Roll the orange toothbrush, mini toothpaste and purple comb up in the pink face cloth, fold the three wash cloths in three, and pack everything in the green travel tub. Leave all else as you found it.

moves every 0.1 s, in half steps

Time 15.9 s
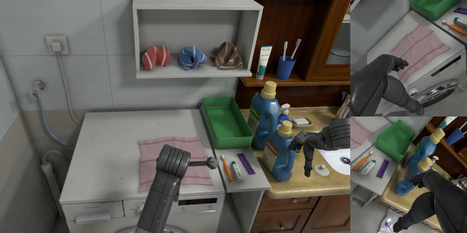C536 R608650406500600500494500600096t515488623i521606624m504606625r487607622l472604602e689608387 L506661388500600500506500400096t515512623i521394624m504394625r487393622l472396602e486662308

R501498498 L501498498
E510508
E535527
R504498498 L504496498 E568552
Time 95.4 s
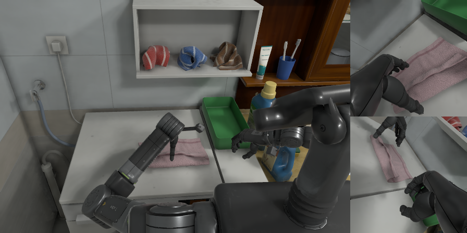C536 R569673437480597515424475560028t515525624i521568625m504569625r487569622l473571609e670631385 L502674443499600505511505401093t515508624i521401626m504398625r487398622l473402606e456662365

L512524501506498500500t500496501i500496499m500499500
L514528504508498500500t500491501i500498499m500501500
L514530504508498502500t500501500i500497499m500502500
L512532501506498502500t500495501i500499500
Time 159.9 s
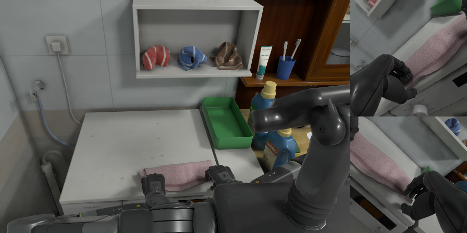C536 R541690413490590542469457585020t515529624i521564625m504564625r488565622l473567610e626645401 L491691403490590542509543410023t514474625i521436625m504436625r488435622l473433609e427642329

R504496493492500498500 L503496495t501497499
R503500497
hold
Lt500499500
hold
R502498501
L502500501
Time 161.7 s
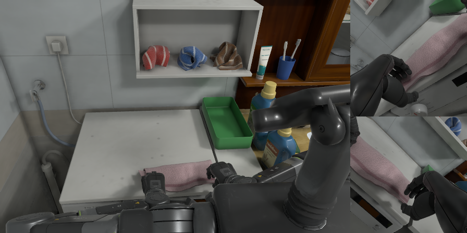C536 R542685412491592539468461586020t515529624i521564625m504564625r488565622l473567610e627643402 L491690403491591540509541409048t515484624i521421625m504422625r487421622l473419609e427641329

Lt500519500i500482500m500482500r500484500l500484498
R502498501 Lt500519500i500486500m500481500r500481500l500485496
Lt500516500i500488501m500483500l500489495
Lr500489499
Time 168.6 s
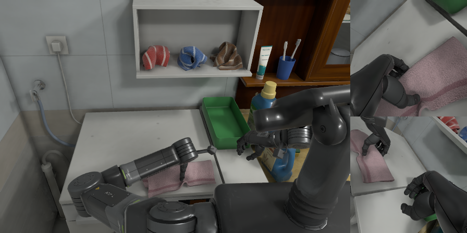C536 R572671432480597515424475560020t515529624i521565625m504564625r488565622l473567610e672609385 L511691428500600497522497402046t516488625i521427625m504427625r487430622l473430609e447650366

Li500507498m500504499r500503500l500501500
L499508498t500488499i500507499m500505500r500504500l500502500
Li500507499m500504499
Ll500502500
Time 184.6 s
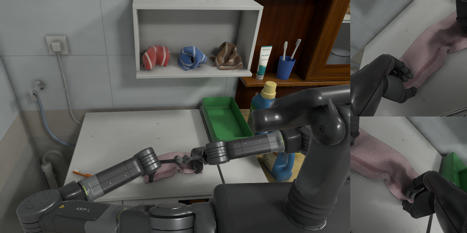C536 R528692432498600504472495596008t516539622i521561624m504562624r488560622l472562610e614627406 L484691421499600505516505401019t515471625i521437625m504436625r487435621l472433609e429639341

Rt500498501i500500501r500498500l500498500
Rt500496501 Li500497501
Lm500498502
Ri500501500m500499501r500498500l500499500 Lm500497502
Rt499498501 Li501497500
hold
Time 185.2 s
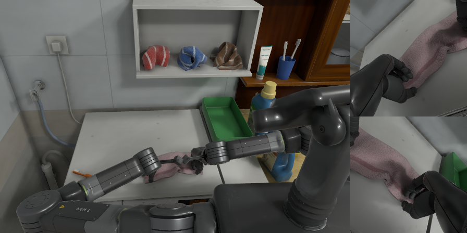C536 R528692432498600504472495596011t515535623i521561625m504561625r488557622l472559610e614627406 L484691421499600505516505401020t515471625i521436625m504436625r487435621l472433609e429639341

hold
Rl500499500
Rt500499500
L502506494500500500500
L503502490502500501500
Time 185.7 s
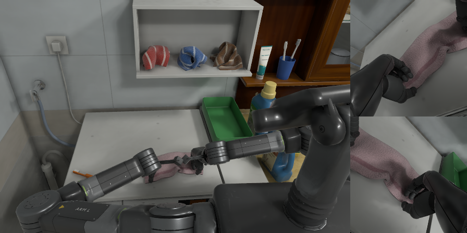C536 R528692432498600504472495596012t515534624i521561625m504561625r488557622l472558610e614627406 L484691421499600506516506401021t515471625i521435625m504435626r487435621l472433609e429639341

L503502488502500501500
L503504488502500501500
L503506488i500500501
L503508488i500501501m500501500
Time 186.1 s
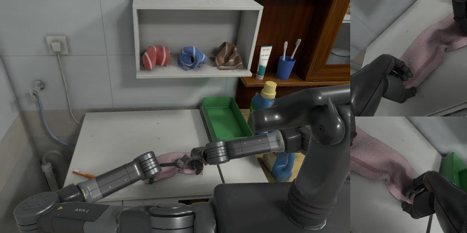C536 R528692432498600504472495596012t515534624i521561625m504561625r488557622l472558610e614627406 L484691419498600508516508402023t515471625i521433626m504432626r487435621l472433609e429639339

L503508490i499502500m500502499
Lm500503499
Li499502499m500503499
Lm500503500
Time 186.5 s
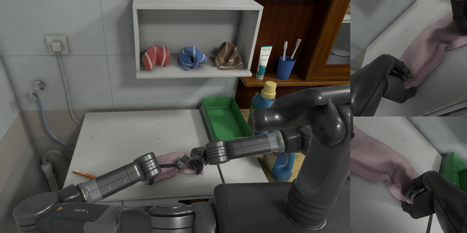C536 R528692432498600504472495596012t515534624i521561625m504561625r488557622l472558610e614627406 L484691419498600508516508402021t515470625i521436626m504434625r487435621l472433609e428639339

Rt500501500 Lt500497500i500504500m500504500r500502500l500503500
Rt501507498i500497499m500498499 Lt500495500i501505500m500505500r500504500l500505500
Rt501514496i500493498m500496499 Lt500495500i501505500m500505500r500504500l500505500
Rt502518493i500490497m500495498 Lt500495500i500506500m500505500r500505500l500505500
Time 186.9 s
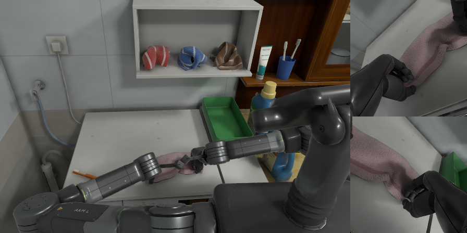C536 R528692432498600504472495596002t516541622i521558624m504558624r488557622l472558610e614627406 L484691419498600508516508402012t515466625i521441626m504438625r487439621l472438609e428639339

Lt500495500i500506500m500505500r500505500l500505500
Rt501512495m500497499r500499500l500499500 Lt500495500i500506500m500505500r500505500l500505500
Lt500495499i500507499m500505500r500505500l500505500
Rr500499500 Lt500494499i500507499m500504500r500505500l500505500
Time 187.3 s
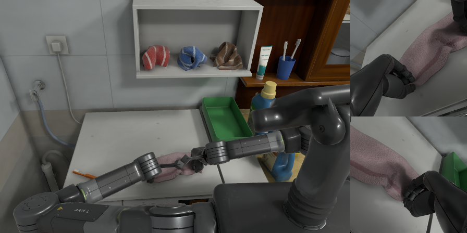C536 R528692432498600504472495596000t516543621i521558624m504557624r488556622l472558610e614627406 L484691419498600508516508402003t515463625i521446626m504443625r487445621l472444609e428639339

Ri499492497r500499500l500499500 Lt500494500i500507499m500499501r500505500l500505500
Rt501511495i499491497m501497499 Lt500498499i500507498m500498500r500505500l500505500
Lt501489496i499507497m500503499r500506500l500505500
Lt502480493i498511496m500506499
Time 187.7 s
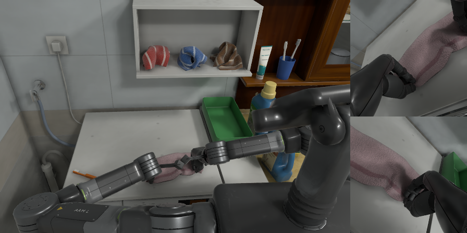C536 R528692432498600504472495596000t516543621i521558624m504557624r488555622l472557610e614627406 L484691419498600508516508402002t515464625i522450625m504443624r487451622l472450609e428639339

Lt503473490i498513495m500508498
hold
Rt502512495r500499500
Lt503474489i497514494m501505498
Rm500496499
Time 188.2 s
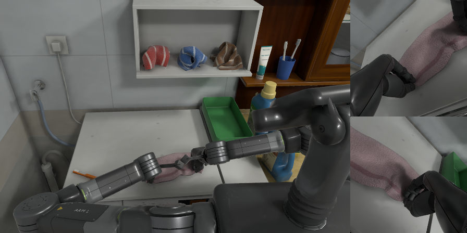C536 R528692432498600504472495596000t516543621i521558624m505557624r488554622l472557610e614627406 L484692419499600507516507401000t514462625i522449626m504446624r487453622l472451609e428639339

Rl500499500
Li500516494
hold
hold
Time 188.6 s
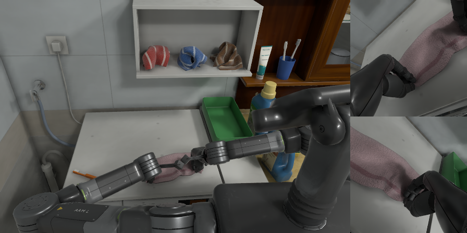C536 R528692432498600504472495596000t516543621i521558624m504557624r488554621l472556610e614627406 L484692418499600507516507402000t514461625i525452625m504446624r487453622l472451609e428639339

Lt503475490i495511495
hold
hold
hold
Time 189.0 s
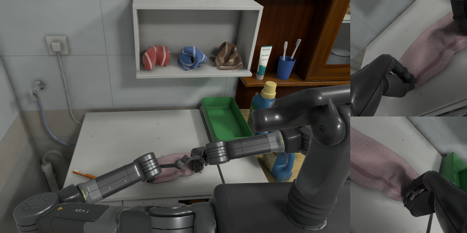C536 R528692432498600504472495596000t516543621i521558624m504557624r488554621l472556609e614627406 L484691418499600507516507402000t514459625i524452625m504445624r487453622l472451609e428639339

hold
R502496501 L498500499i496512495
R501488502498500499500 L498492501498500499500
R502476507496500499500e495480503 L497480505496500499500
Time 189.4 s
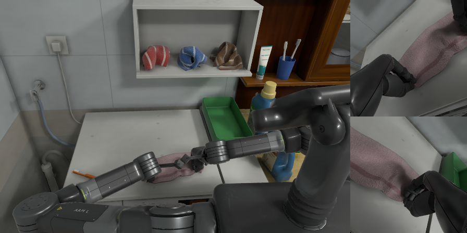C536 R528691432498600504472496596000t516543621i521558624m504557624r488554621l472556609e614627407 L484691418499600507516507401000t514459625i523452625m504445624r487453622l472451609e428639339

R504468509e497472503 L496470507496500501500
R503464511496500499500e501476502 L497466510496500501500
R503466511496500499500e504482501 L497464512496500499500
R504466516494500498500 L496466514496500499500
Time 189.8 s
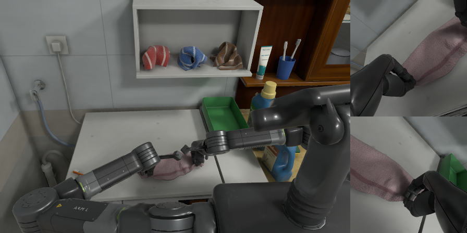C536 R528685435499600501472499596000t516543621i521558624m504557624r488554621l472556609e614622407 L483685421499600503516503401000t514457624i523454624m504444625r487453622l472451609e428637341

R502468517494500498500 L494468515494500498500
R501468521494500500500 L493468519494500498500
R501470519494500500500 L493468519494500498500
R501470519494500498500 L495470519494500500500e503488519
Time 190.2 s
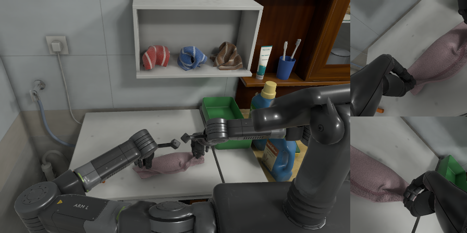C536 R528679439500600496472504596000t516543621i521557624m504557624r488554621l472556609e614619407 L481679424500600499516499401000t514457624i523454624m504444625r487453622l472451609e429635344

R501470519494500498500 L495470517494500500500
R502476515496500499500 L496476514494500498500
R502484509498500499500 L498484508
R501492502498500499500 L501490502
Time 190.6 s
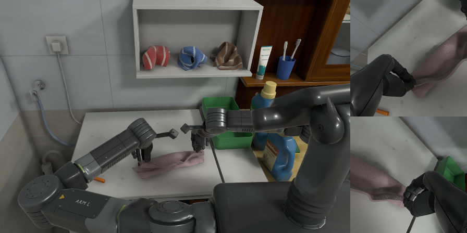C536 R528674442501600493472507596000t516543621i521557624m504557624r488554621l472556609e613617407 L480674428501600495516495401000t514457624i523454624m504444625r487453622l472451609e430633347

L502494501
hold
hold
hold
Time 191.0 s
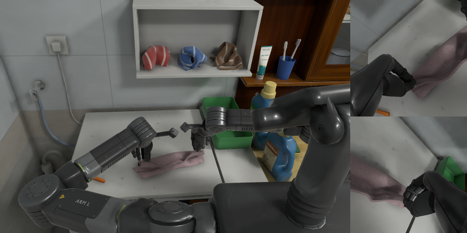C536 R528674442501600492472508596000t516543621i521557624m504557624r488554621l472556609e613616407 L480674428501600495516495401000t514457624i523454624m504444625r487453622l472451609e430633348

hold
hold
hold
hold
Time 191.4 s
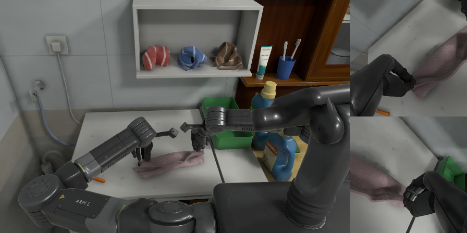C536 R528674442501600492472508596000t516543621i521557624m504557624r488554621l472556609e613617407 L480674428501600495516495401000t514457624i523454624m504444625r487453622l472451609e430633348

hold
B501500500
R502496499 B509500500
B521500500
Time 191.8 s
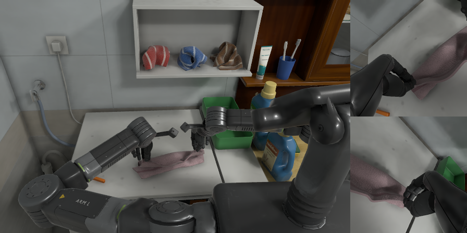C536 R528674443501600492472508596000t516543621i521557624m504557624r488554621l472556609e613617409 L480673428501600496516495401000t514457624i523454624m504444625r487453622l472451609e430633349

L501500504 B530500500
B529500500
B519500500
hold
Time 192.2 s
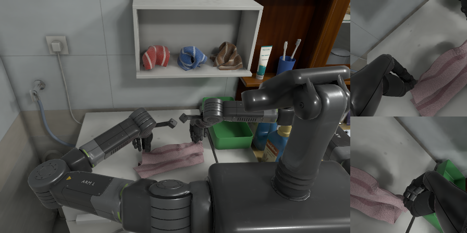C536 R527675457501600491472509596000t516543621i521557624m504557624r488554621l472556609e612617420 L479675442501600494516494401000t514457624i523454624m504444625r487453622l472451609e429633360

hold
hold
hold
hold
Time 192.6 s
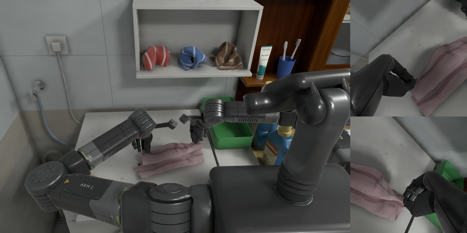C536 R527673453501600493472507596000t516543621i521557624m504557624r488554621l472556609e612616419 L479673439501600496516496401000t514457624i523454624m504444625r487453622l472451609e429633359

hold
hold
hold
hold
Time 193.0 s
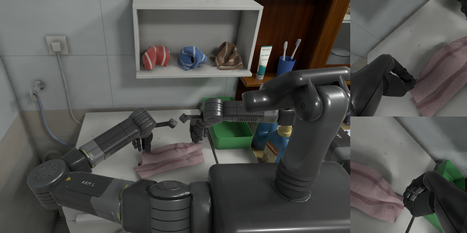C536 R527674455501600492472508596000t516543621i521557624m504557624r488554621l472556609e612616420 L479674440501600495516495401000t514457624i523454624m504444625r487453622l472451609e429633360

hold
hold
R501496502 L501496502
R500494506 L498492506
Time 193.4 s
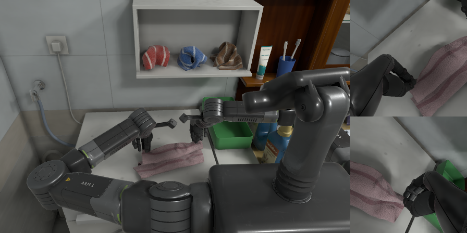C536 R527674455501600492472508596000t516543621i521557624m504557624r488554621l472556609e612616420 L479674440501600495516495401000t514457624i523454624m504444625r487453622l472451609e429633360

R499488512 L493486511
R500482516 L490484514
R498476524 L487480519
R498476531 L483476525
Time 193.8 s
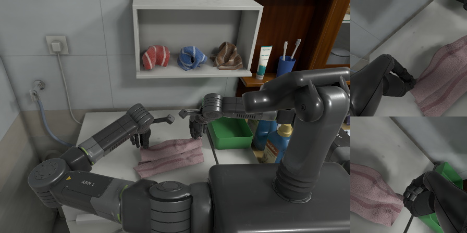C536 R527671459501600492472508596000t516543621i521557624m504557624r488554621l472556609e611615420 L476671444501600495516495401000t514457624i523454624m504444625r487453622l472451609e429633361

R498478532 L482476528
R498482532 L484482529
R498492532502500501500 L488492530502500501500
R498502532504500501500 L490500530504500501500
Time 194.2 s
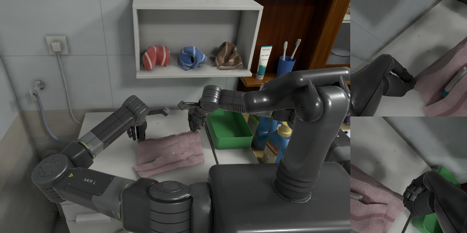C536 R526668466501600492472508596000t516543621i521557624m504557624r488554621l472556609e608615419 L473668450501600495516495401000t514457624i523454624m504444625r487453622l472451609e431632364

R498510532506500502500 L490508530506500502500
R496514532506500502500 L493514533506500502500
R497516534506500502500 L493516533506500502500
R497516534506500502500 L493516533506500502500
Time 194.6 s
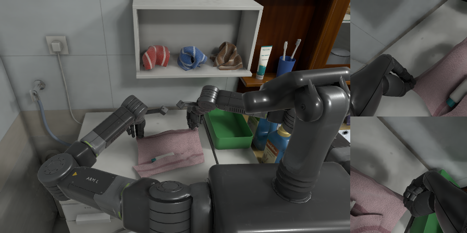C536 R524671474500600496472504596000t516543621i521557624m504557624r488554621l472556609e604617419 L470671458501600499516499401000t514457624i523454624m504444625r487453622l472451609e433634367

R496518532506500502500e474508497 L494518531506500502500
R497520528506502502500 L495520528506500502500
R497524526506502502500 L495524526506500502500
R498528522506500502500 L496528524
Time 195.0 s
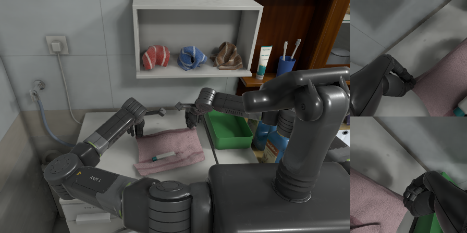C536 R523676480500600499473501596000t516543621i521557624m504557624r488554621l472556609e600620418 L469676464500600503515503401000t514457624i523454624m504444625r487453622l472451609e435637370

R498530522 L496530522504498501500
R499530520504500501500 L498530522
R497532520504500501500i499491497 L497530520504500501500
R497530520504500501500 L497530518504500501500
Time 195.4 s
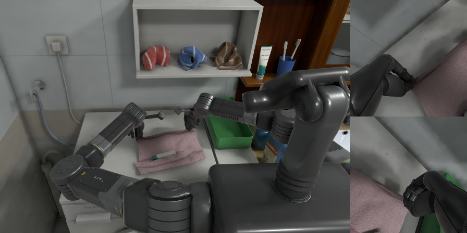C536 R522683486499600502472498596000t516543621i521558624m504557624r488554621l472556609e595625417 L468683470499600504516504401000t514457624i523454624m504444625r487453622l472451609e437640372

R498526516504500501500 L498526516504500501500
R501520513t502513495 L498522514504500501500
R502514509 L500514508
R501508504502500501500 L503508505
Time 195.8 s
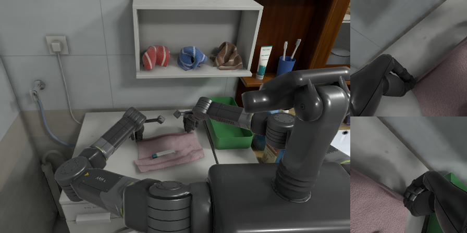C536 R522688489499600503472497596000t515544621i520558625m504557624r488554621l472556609e591628415 L467688473499600506516507401000t514457624i523454624m504444625r487453622l472451609e439643373

Ri500490497r500499500l500499500
hold
Rm500495498
Rt502513495i499490496r500499500
R502498499
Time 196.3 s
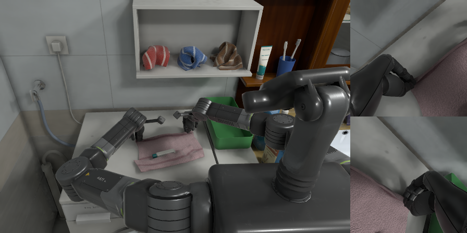C536 R521689489499600504472496596000t516544622i521557625m504556624r488553621l472555609e591628415 L467689473499600507516507402000t514457624i523454624m504444625r487453622l472451609e439643373

L501498498t504479491
R502500499t501506497i500494497m500499499r500503500l500503500 L500500500t503487494i498503498m500503498r500495501l499496501
R502500501t500494501i501502499m500504500r500509500l500508500 Lt502502499i499492501m500496500r500487501l499490501
R502502501t500485502i501507500m500508500r500508499l500512500 L501502502t501513500i500486501m500491500r499484500l500483500
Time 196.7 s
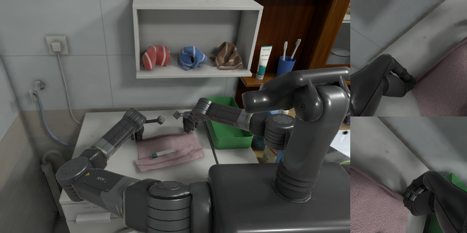C536 R521689490499600504472496596000t515543622i521558625m504557624r488555621l472558609e590629415 L467689473499600507516507402000t513458624i522453624m504443625r487448622l471447610e439643373

R502504501t500484503i500508501m500509501r500509500l500509500 L501504502t502515500i500482501m500491500r501489500l500485500
R500506500m500506501r500507500l501506500 L503504503t502513501r500492499l501492499
R499504502t500495501 L501504502t501506501i499491500l501496499e501496504
R501502502 L501504502
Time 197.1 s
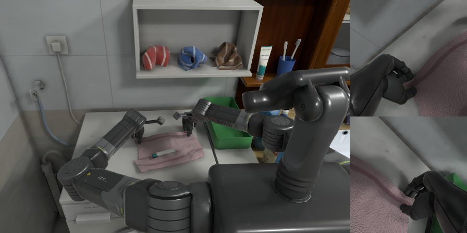C536 R521691490499600504472496596022t515528625i521565625m504566625r488565621l473567610e588630414 L467690474499600507516507401022t515472624i522436625m504434625r487436621l472434609e440643374

R502500501 Lt500499500
L502500499
R503498497
L502498499
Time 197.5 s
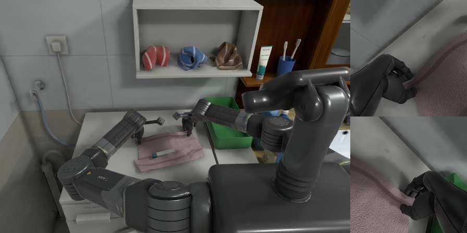C536 R521691491499600504472496596023t515528625i521566625m504566625r488566621l473567610e588630414 L466691475499600507516507402022t515472624i521435626m504434625r487435621l473432609e440643374

hold
R502498499
R501498502502500501500 L501496502502500501500
R500496506504500501500 L500496506506500502500
R498496514508500502500 L498496514508500502500
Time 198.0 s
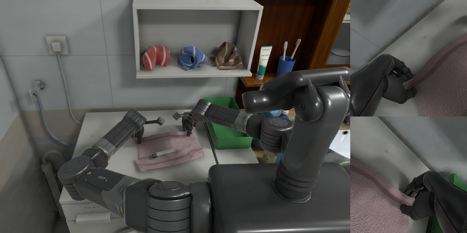C536 R521691492499600505472495596023t515528625i521566625m504566625r488566621l473567610e587630413 L466691476498600508516508402022t515472624i521435626m504434625r487435621l473432609e440643374

R497494520512500503500t499501500 L497496520510500503500
R497488520512500503500 L496490522512500503500
R500478516510500503500t500501500 L497482518512500503500
R500466506506500502500 L500468508
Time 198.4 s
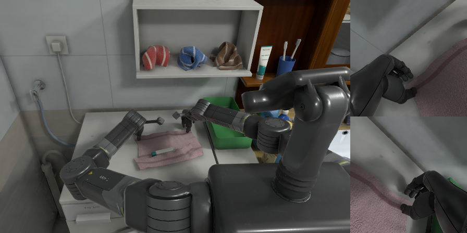C536 R520689497497599512472487595022t515528625i521566625m504566625r488566621l473568610e584630412 L465689480497599515516516402022t515472624i521435626m504434625r487435621l473432609e441644375

R503458495 L502458499
R507464481 L505462487500500500500
R512476470498498499500 L510472478498500499500
R514486462496496499500 L512482468496500499500
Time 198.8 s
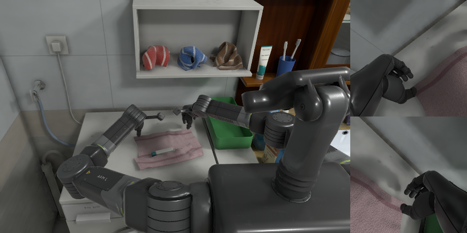C536 R520683494497599513472487595022t515528625i521566625m504566625r488566621l473568610e591627415 L466683479497599516516516403022t515472624i521435626m504434625r487435621l473432609e439642374

R515488458494496498500 L514488462494500498500
R515492456494496498500 L515492458492500498500
R515490456494494498500 L515492458492500498500
R515492456494494498500 L515492458494500498500
